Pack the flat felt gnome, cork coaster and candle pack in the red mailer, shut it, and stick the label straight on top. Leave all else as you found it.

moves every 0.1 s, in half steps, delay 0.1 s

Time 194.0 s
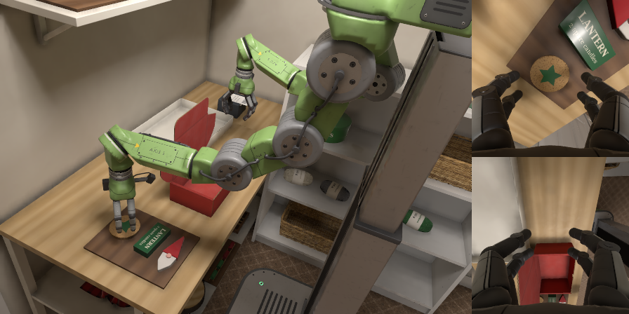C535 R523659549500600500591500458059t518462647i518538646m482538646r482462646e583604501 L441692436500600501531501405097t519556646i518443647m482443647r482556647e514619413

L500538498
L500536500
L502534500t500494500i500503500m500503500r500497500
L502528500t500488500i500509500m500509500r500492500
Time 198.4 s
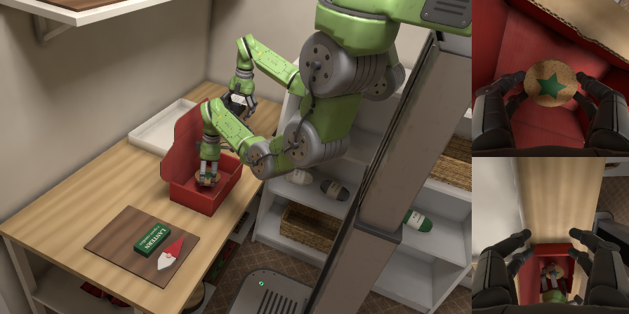C535 R522659549500600500591500458059t518462647i518538646m482538646r482462646e583604501 L500699494500600500501500400078t519547647i518454647m482455647r482547646e538622428

L502542498
L502530498t500494500i500510500m500510500r500488500
L502518498t500498500i500504500m500503500r500496500
Lt500501500i500499500m500499500r500501500
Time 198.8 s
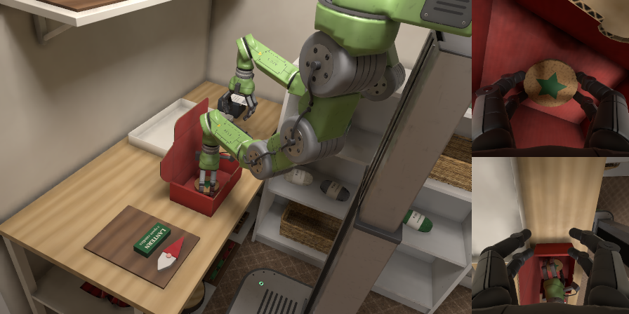C535 R523659549500600500591500458059t518462647i518538646m482538646r482462646e583604501 L500705494500600500501500400078t519548647i518453647m482454647r482548647e538623429

Lt500501500i500499500m500499500r500501500
Lt500502500i500498500m500498500r500502500
L500500498t500502500i500498500m500498500r500502500
Lt500505500i500494500m500493500r500505500
Lr500505500
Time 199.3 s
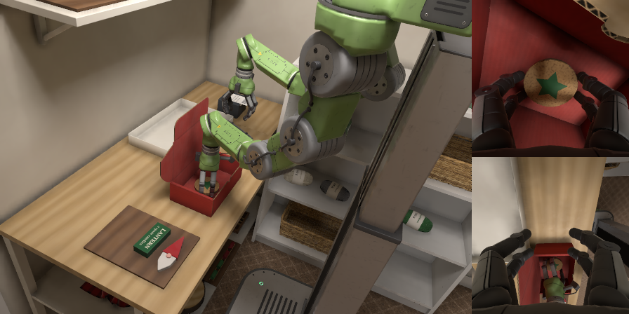C535 R523659549500600500591500458059t518462647i518538646m482538646r482462646e583604501 L500705494500600500501500400084t519551647i518451647m482451647r482550646e538623429

Lr500505500
Lr500504500
hold
L502484498r500502500
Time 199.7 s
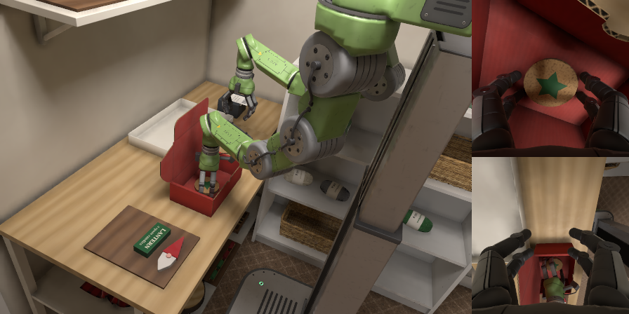C535 R523659549500600500591500458059t518462647i518538646m482538646r482462646e583604501 L500705494500600500501500400092t519554647i518446647m482446647r482556647e538623429

L502460498r500501500e505504491
L502432496t499493500i500506500m500505500r500494500e505502489
L499414490t499488500i500511500m500511500r500488500e505496487
L493408475i500512500m500512500r500488500
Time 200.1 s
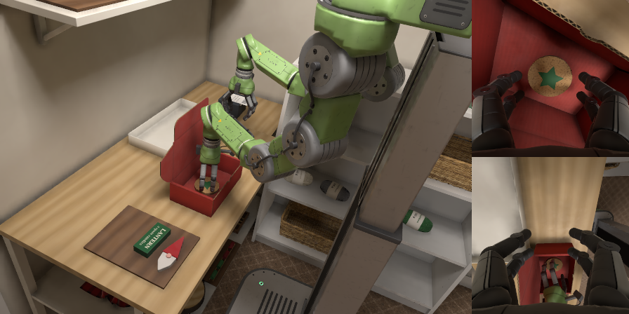C535 R523659549500600500591500458059t518462647i518538646m482538646r482462646e583603501 L500692493500600501501501400080t518548647i518451647m482450647r482551647e539623426

L490418449500498500500t500494500i500505500m500505500r500489500
L482440425500490498500t500497500i500505500m500505500r500495500
L468464411498476498500t500508500i500502500m500502500r500499500
L460484406498464498500t500500499i500510499m500511499r500491499
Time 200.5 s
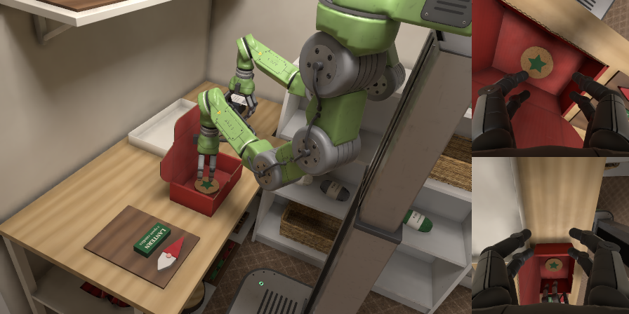C535 R523659549500600500591500458059t518462647i518538646m482538646r482462646e583603501 L495679479500600501510501400069t518543647i518458647m482458647r482542647e542623417

L458494404498458500500t500497500i500502500m500502500r500498500
L458498404498458500500t500496500
L456500406498458500500t500497500
L456500406498456500500i500498500
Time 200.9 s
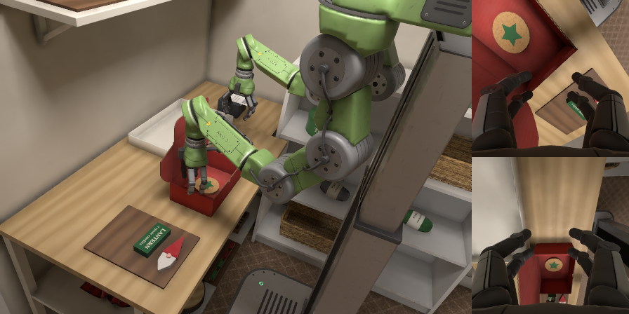C535 R522659549500600500591500458059t518462647i518538646m482538646r482462646e582603501 L486678458500600501540501408064t518541647i518461647m482461647r482539647e545623409

L456502406498456502500
L454506408498456502500
L450512413498456500500
L447522417498454500500
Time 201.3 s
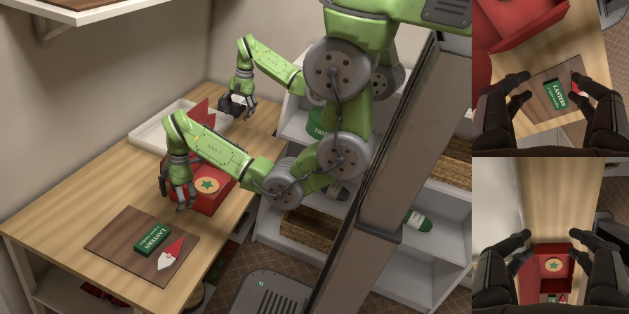C535 R523659549500600500591500458059t518462647i518538646m482538646r482462646e583603501 L476680439500600501568500426064t518540646i518460646m482460647r482540647e545623406

L444530424498456502500e476510499
L447534435498460502500
L454532451500468502500
L469520469500480502500
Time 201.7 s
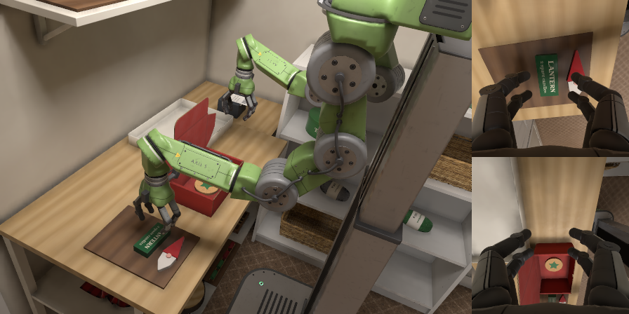C535 R522659549500600500591500458059t518462647i518538646m482538646r482462646e582604501 L464687425500600501586500449064t518540646i518460646m482460647r482540647e539624406

L489510487
L500502498498498502500
hold
L502498500
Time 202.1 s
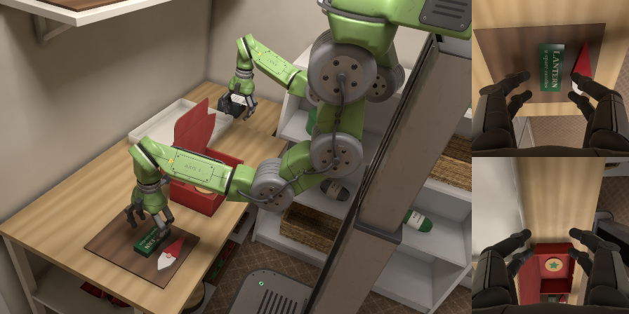C535 R522659549500600500591500458059t518462647i518538646m482538646r482462646e583604501 L463688423500600500588501453064t518540646i518460646m482460647r482540647e538624405

L502508504
L503526510
L503544512500502500500
L503554508
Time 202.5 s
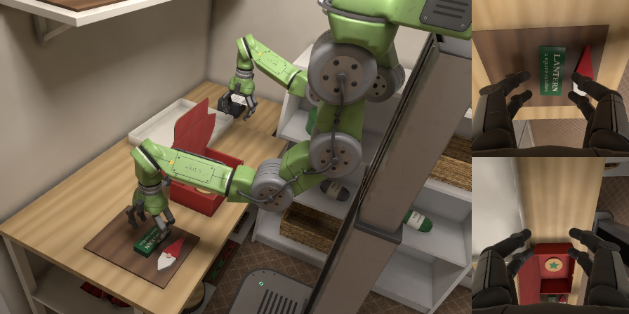C535 R522659549500600500591500458059t518462647i518538646m482538646r482462646e582604501 L463693425500600500588500452064t518540646i518460646m482460647r482540647e538625406

L502552504t500494500i500506500m500506500r500494500
L502540502500500500500t500489500i500511500m500511500r500489500
L502526500t500488500i500512500m500512500r500488500
L502512500t500498500i500503500m500503500r500497500
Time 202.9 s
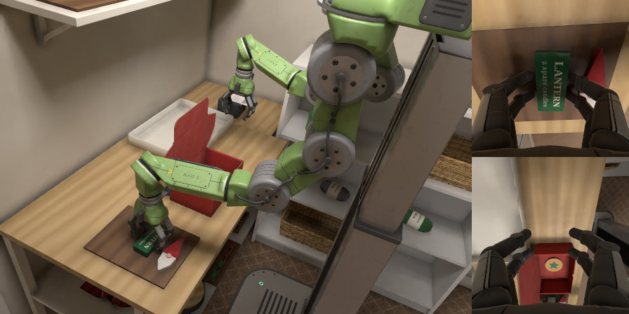C535 R522659549500600500591500458059t518462647i518538646m482538646r482462646e583604501 L463703425500600500588500452047t518531647i518468647m482468647r482532647e536626406

Lt500496499i500507498m500507498r500493498
Lt500492498i500512497m500512497r500488497
L502502498t500491498i500513497m500513497r500487497
hold
hold
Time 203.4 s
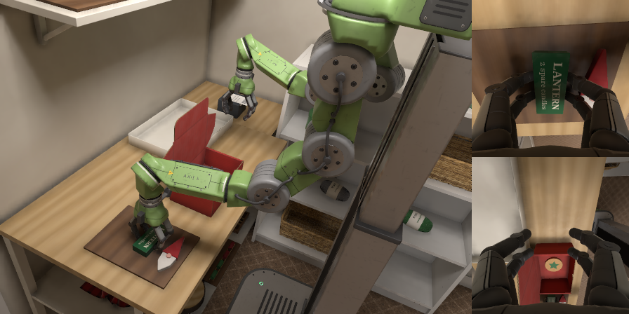C535 R522659549500600500591500458059t518462647i518538646m482538646r482462646e582604501 L463703425500600500588500452045t518530646i518469646m482470646r482530646e537626406

L502474500
L506446503500504500500
L518428520500514500500
L534422539500524500500
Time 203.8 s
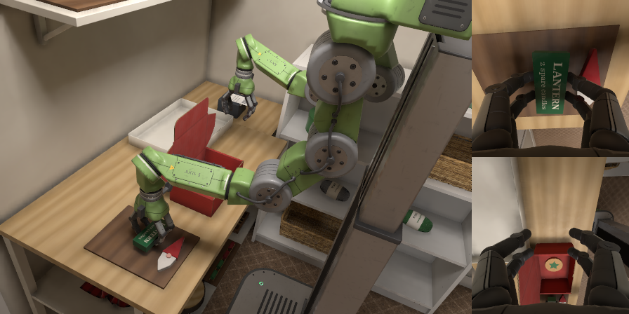C535 R522659549500600500591500458059t518462647i518538646m482538646r482462646e582604501 L465694427500600500585500448045t518530646i518469646m482470646r482530646e539625406

L548428553500536500500
L555442565500542500500
L556454574500546498500
L555464581500548498500
